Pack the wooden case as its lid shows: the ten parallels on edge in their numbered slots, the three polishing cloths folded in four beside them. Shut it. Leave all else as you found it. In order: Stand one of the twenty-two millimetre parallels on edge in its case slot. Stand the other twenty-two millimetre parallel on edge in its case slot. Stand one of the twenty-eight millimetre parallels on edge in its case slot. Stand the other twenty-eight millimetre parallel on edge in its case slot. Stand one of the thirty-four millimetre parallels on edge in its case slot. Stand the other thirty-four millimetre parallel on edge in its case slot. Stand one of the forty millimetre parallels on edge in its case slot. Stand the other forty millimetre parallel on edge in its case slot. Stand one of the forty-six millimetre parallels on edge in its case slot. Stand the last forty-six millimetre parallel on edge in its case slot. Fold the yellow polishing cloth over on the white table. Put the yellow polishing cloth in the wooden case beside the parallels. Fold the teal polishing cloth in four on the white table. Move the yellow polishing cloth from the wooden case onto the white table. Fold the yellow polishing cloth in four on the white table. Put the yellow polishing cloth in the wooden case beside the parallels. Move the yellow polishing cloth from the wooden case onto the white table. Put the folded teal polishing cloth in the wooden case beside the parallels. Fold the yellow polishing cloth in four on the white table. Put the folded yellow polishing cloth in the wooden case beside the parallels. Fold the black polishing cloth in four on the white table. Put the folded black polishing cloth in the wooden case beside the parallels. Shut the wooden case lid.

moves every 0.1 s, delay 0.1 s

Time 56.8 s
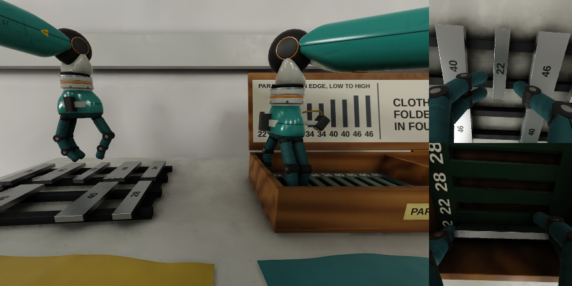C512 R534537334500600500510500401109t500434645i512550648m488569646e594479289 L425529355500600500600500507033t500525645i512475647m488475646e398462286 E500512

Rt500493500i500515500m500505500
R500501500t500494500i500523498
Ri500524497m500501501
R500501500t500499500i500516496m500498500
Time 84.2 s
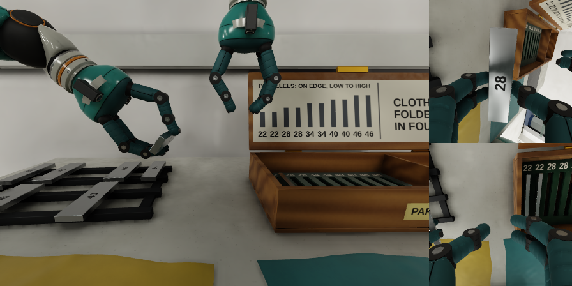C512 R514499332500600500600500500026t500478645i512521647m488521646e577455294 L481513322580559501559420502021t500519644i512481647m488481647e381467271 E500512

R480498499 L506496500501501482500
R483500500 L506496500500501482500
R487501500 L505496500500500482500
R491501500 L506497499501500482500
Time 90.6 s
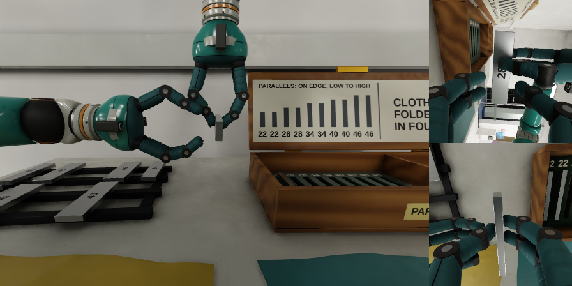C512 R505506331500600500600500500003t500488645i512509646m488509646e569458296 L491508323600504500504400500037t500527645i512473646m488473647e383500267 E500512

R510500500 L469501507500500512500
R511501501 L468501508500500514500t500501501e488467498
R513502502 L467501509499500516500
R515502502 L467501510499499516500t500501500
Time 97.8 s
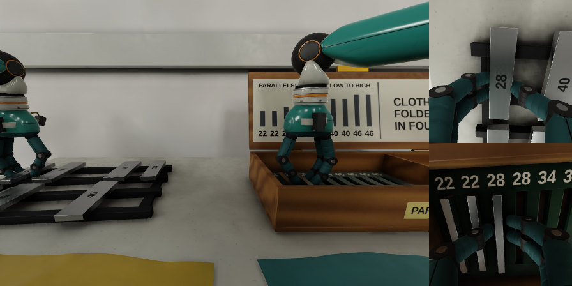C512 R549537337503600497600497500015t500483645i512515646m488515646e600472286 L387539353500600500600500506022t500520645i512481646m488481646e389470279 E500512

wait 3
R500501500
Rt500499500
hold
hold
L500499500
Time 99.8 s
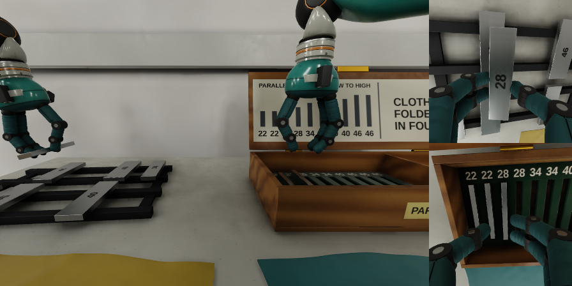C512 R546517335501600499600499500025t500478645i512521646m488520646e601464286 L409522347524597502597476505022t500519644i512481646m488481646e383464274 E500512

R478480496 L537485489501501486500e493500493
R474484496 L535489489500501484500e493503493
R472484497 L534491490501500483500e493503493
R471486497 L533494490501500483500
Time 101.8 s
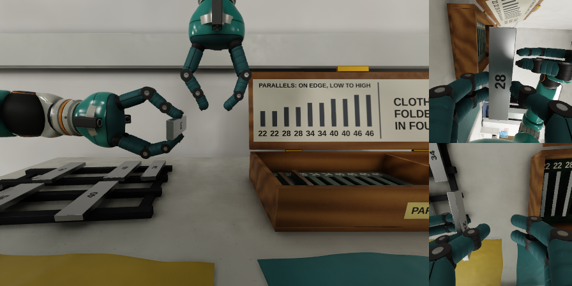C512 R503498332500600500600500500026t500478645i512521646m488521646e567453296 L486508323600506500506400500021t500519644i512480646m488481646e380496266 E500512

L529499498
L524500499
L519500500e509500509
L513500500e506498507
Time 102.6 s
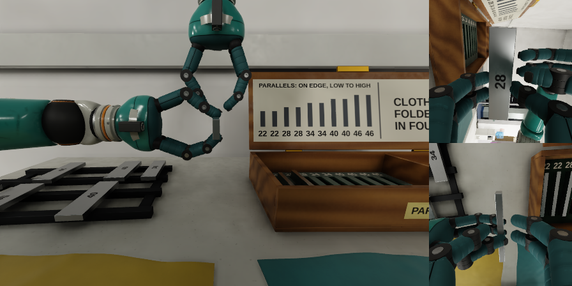C512 R503498332500600500600500500026t500478645i512521646m488521646e566453296 L501508322600502500502400500021t500519644i512480646m488481646e388502271 E500512

hold
R500501500
R500504499
R501508499t500501500i500499500
R501511499t500502500i500498500m500498500
R500512499t500506498i500496499m500496499 L500499500
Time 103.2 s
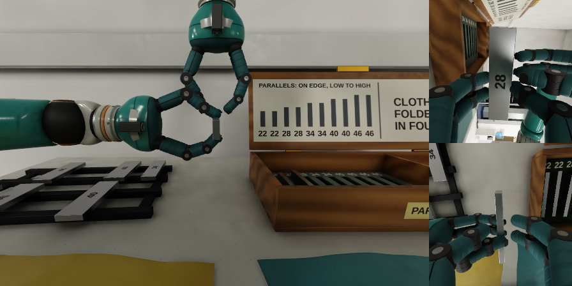C512 R503500331500600500600500500026t500478645i512521646m488521646e567454296 L500508322600502500502400500021t500519644i512480646m488481646e388502271 E500512

R500512500t500501500i500498500m500498500
R500508500t500507498i500496499m500496499
R500504499t500498501i500501501m500501501
Rt500498501i500501501
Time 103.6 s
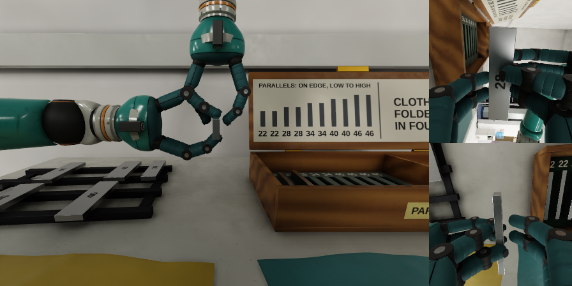C512 R503505331500600500600500500019t500482645i512518646m488518646e568457296 L500507322600502500502400500021t500519644i512480646m488481646e388502271 E500512

hold
hold
Rt500505500i500495500m500495500
Rt500505500
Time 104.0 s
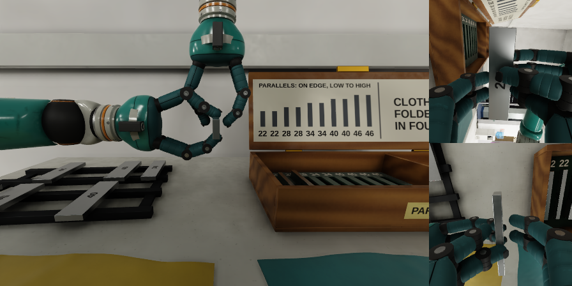C512 R503505331500600500600500500022t500480646i512519647m488519647e568457296 L500507322600502500502400500021t500519644i512480646m488481646e388502271 E500512

Rt500505500i500495500m500495500
Rt500505500i500495500m500495500
Rt500505500i500495500m500495500
Rt500501500i500495500m500495500
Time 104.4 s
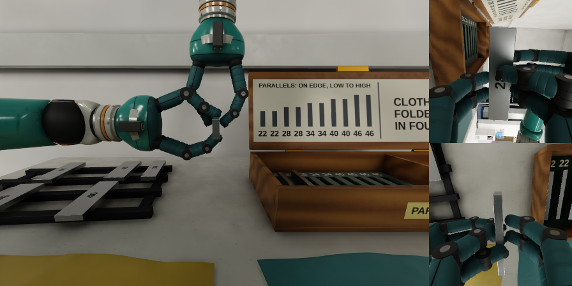C512 R503505331500600500600500500010t500486646i512513647m488513647e568457296 L500507322600502500502400500021t500519644i512480646m488481646e388502271 E500512

Rt500499500i500494500m500494500
Rt500507497i500495498m500495498
Rt500521490i500487493m500487493
Rt500532481i500480488m500479488
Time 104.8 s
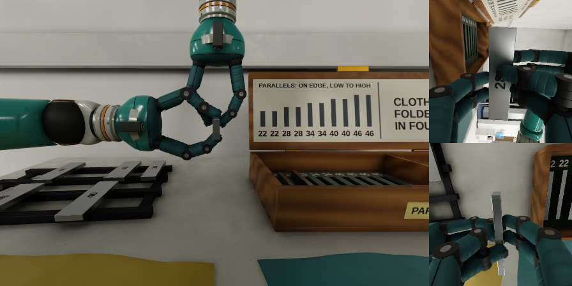C512 R503505331500600500600500500006t500486646i512509647m488509647e568457296 L500507322600502500502400500021t500519644i512480646m488481646e388502271 E500512

R500500500t500533479i500477487m500477487
Rt500531480
Rt500531481
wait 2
Lt500485494i500514495m500513495
Lt500499500i500501500m500501500
Lt500502500i500499500m500499500
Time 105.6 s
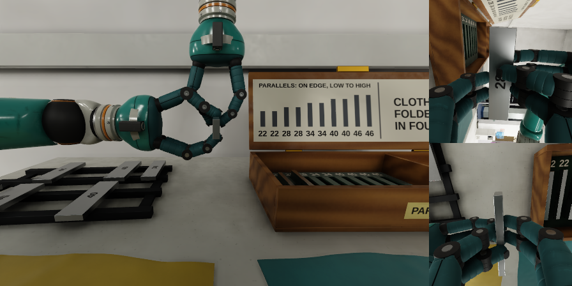C512 R503505331500600500600500500004t500489645i512509646m488509646e568457296 L501507322600502500502400500022t500519644i512480646m488480646e388502272 E500512

Lt500502500i500497500m500498500
Lt500503500i500497500m500497500
Lt500504500i500496500m500495500
Lt500504500m500495500
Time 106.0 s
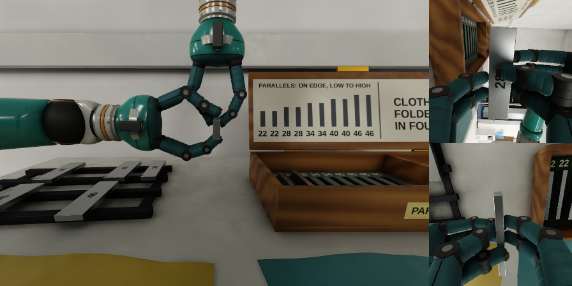C512 R503505331500600500600500500003t500489645i512509646m488509646e568457296 L500507322600502500502400500028t500522645i512477646m488477647e388502271 E500512

Lt500504500m500497500
L500501500m500499500
Li500499500
Lt500501501
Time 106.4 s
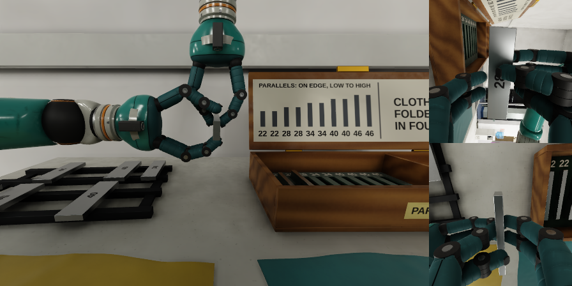C512 R503505331500600500600500500003t500489645i512509646m488509646e568457296 L500507322600502500502400500036t500527645i512474647m488473647e388502271 E500512

hold
hold
L498500500
R501499500 L496500500
R502499500 L490500500
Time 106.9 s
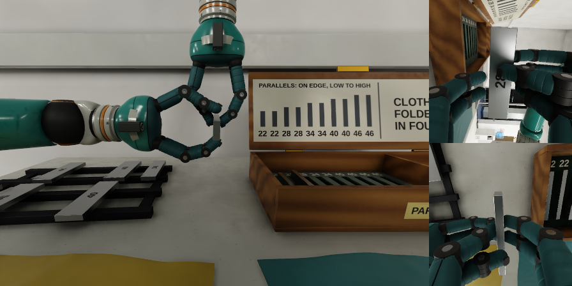C512 R503505331500600500600500500003t500489645i512509646m488509646e568457296 L500508322600502500502400500037t500528646i512474647m488473647e388502271 E500512

R503499500 L483500499
R505499500 L476499499
R507500500m500476486 L473499499500500502500
R509500500 L471500499500500506500
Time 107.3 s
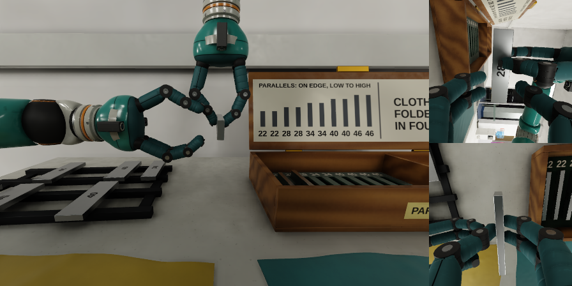C512 R505505331500600500600500500003t500489645i512509646m488509646e569457296 L492508322600503500503400500037t500528646i512474647m488473647e384501268 E500512

R511499500 L469500499499500510500t500501500i500499500m500499500
R513500500 L468501498499499513500
R514502501 L467501498500499516500
R517503502 L467501498499500517500i500499500e486462491
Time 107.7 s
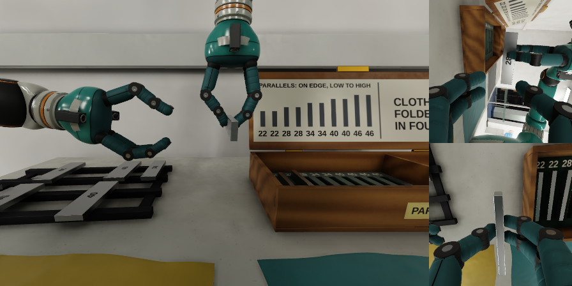C512 R510506331500600500600500500003t500489645i512509646m488509646e574458295 L478508322598519501519402501039t500528646i512473647m488473647e377491263 E500512

R519504503 L467501498499500516500t500501500i500499500m500499500e489464491
R521505503 L468502497499499517500
R522505503 L468502497499499517500i500499500
R523505503e519500494 L468501498499500517500
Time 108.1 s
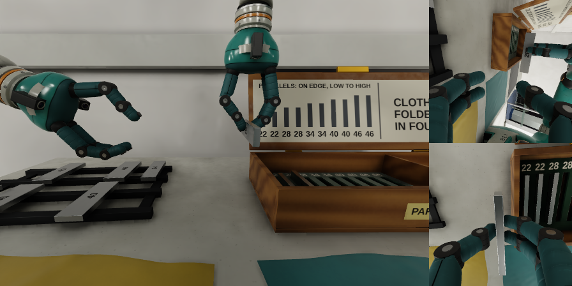C512 R519508332500600500600500500003t500489645i512509646m488509646e580459294 L463510321590544502544410502040t500529646i512472647m488472647e371476259 E500512

R523505503 L468502498499499517500t500501500i500499500m500499500
R523505503500500500500 L468502498499499517500
R523506503 L468502497499500517500i500499500m500499500
R522505504 L468502498499500517500i500499500
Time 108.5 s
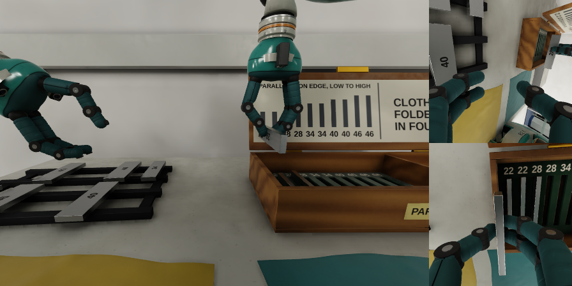C512 R529511333500600500600500500003t500489645i512509646m488509646e589460291 L449512320576565502565424504042t500530646i512471647m488471647e369466254 E500512

R522506503 L468502498499499517500t500501500i500499500m500499500
R523506503 L468502498499499517500i500499500
R523505503 L468502497499499518500t500501500i500499500m500499500
R523505503 L468503497499499518500i500499500m500499500
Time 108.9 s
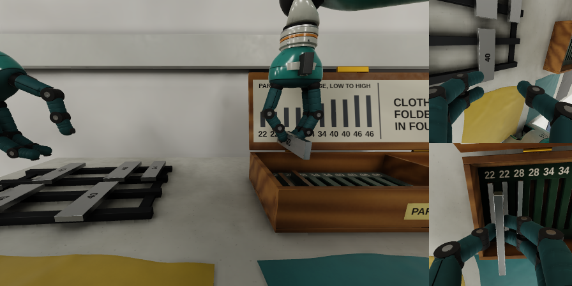C512 R539514335500600500600500500003t500489645i512509646m488509646e596462288 L434513320557582502582443505043t500531646i512471647m488471647e368461252 E500512

R522506503 L469503498499499517500t500501500i500499500m500499500
R522506503 L469503498499499516500i500499500m500499500
R521506503 L469504498499499516500
R518506503 L470505498499500515500
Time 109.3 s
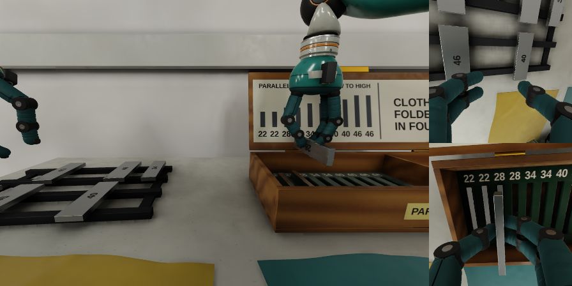C512 R549517336500600500600500500003t500489645i512509646m488509646e602464285 L419515319534594502594466507045t500531646i512470647m488470647e368458250 E500512

R515508503 L472507498499500513500
R511510502e506500496 L473510498499500511500
R507511501 L475513498499500509500
R504511500 L476514498499500507500
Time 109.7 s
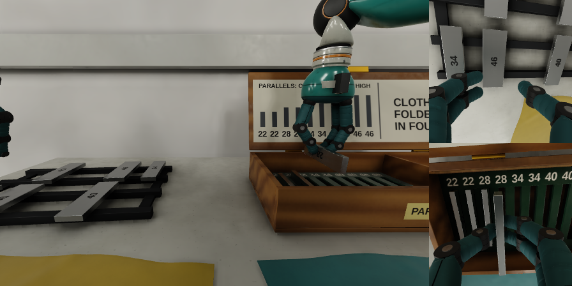C512 R555521337500600500600500500003t500489645i512509646m488509646e605465282 L406519318516599501598484507045t500532646i512469647m488469647e368457249 E500512

R502511500 L477514498500500507500
R501511500 L477514499500500507500
R500510500 L478514499499500506500
R500507500 L480512499500500506500
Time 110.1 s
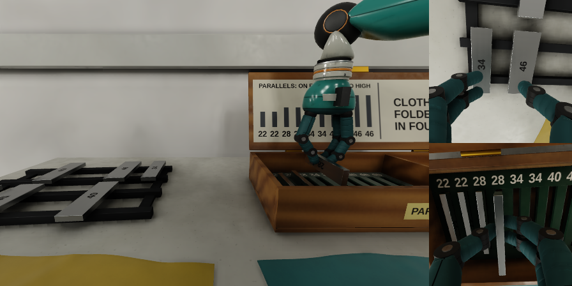C512 R556526337500600500600500500003t500489645i512509646m488509646e606467282 L396525318506600500600494508045t500532646i512469647m488469647e367458248 E500512

R500505500 L483510499500500505500
L489506498
R500501499t500530482i500476487m500475486 L495503499500500501500
L498501500500500501500
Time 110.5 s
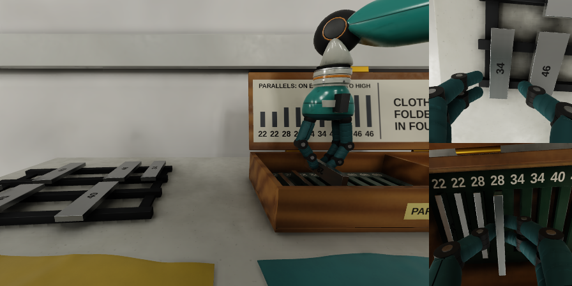C512 R556528337500600500600500500003t500489645i512509646m488509646e606468282 L390528317501600500600499507045t500532646i512469647m488469647e367459247 E500512

R500499500
hold
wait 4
R500498500
hold
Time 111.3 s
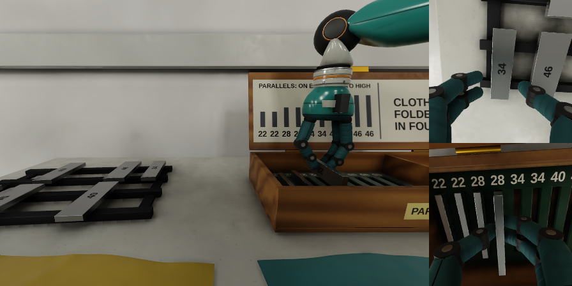C512 R556529337500600500600500500003t500489645i512509646m488509646e606468282 L389529317500600500600500507045t500532646i512469647m488469647e367459248 E500512

hold
hold
R500500500
R500502500 L500502500
R500505500499500500500 L501505500
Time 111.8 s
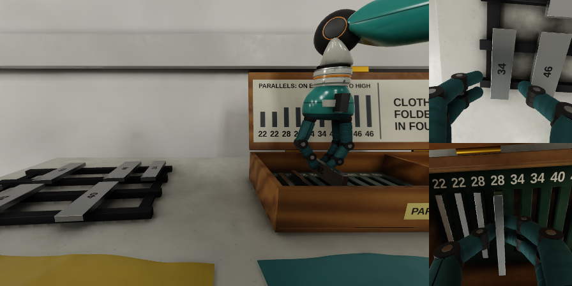C512 R556528337500600500600500500003t500489645i512509646m488509646e606468282 L389529317500600500600500507045t500532646i512469647m488469647e367459248 E500512

R500507499498499500500 L501508501
R500507499 L500511501500501500500e501500503
R500508500499500499500 L500513500
R500507500499500499500 L501511500
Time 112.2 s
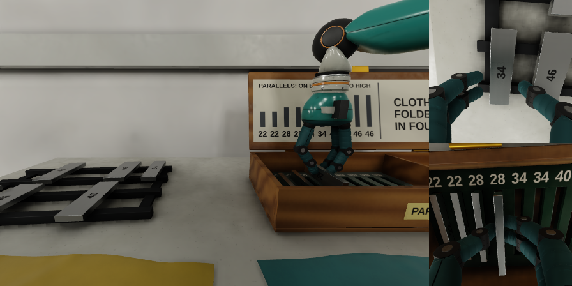C512 R556532337501600498600499501003t500489645i512509646m488509646e606470282 L390533318500600500600500507045t500532646i512469647m488469647e367459248 E500512

R500506500 L500511500
R500505500 L500510500
R500506499 L500510500
R500505500 L500508500
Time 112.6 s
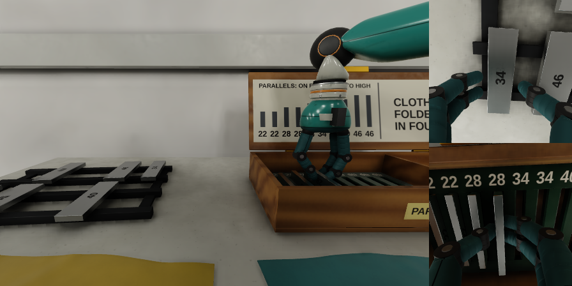C512 R556535337501600497600499501003t500489645i512509646m488509646e605471283 L390537318500600500600500507045t500532646i512469647m488469647e367461249 E500512

R499503500 L499506500
R499502500 L499503500
L500502500
hold
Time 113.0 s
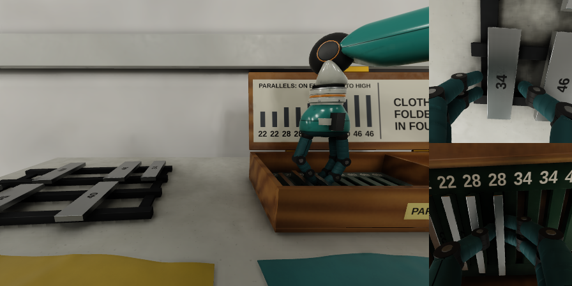C512 R556537337501600497600499501003t500489645i512509646m488509646e605472283 L390539318500600500600500507045t500532646i512469647m488470647e367462250 E500512

hold
Lm500499500
hold
Rt500523488i500482491m500481490 Lt500495500i500504500m500504500
Rt500508496i500493497m500493497 Lt500487500i500512500m500512500
Rt500499500i500501500m500501500 Li500512500
Rt500498500i500502500m500502500 Lt500487500i500512500m500512500
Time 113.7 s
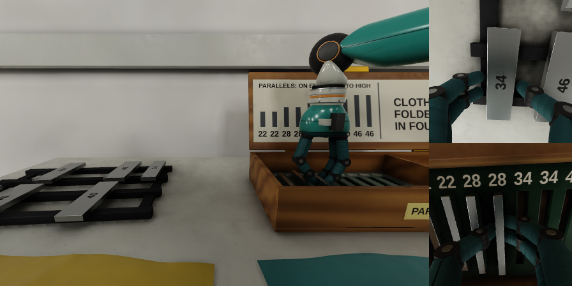C512 R556537337501600497600499501004t500488645i512510646m488510646e605472283 L390540318500600500600500507038t500527646i512473647m488472647e367462250 E500512

Rt500497500i500503500m500503500 Lt500493498i500505499m500504499
Ri500503500m500503500 Lt500480492i500514495m500514495
Rt500498500 Lt500469484i500524490m500523490
Rt500498500 Lt500468483i500525489m500525490
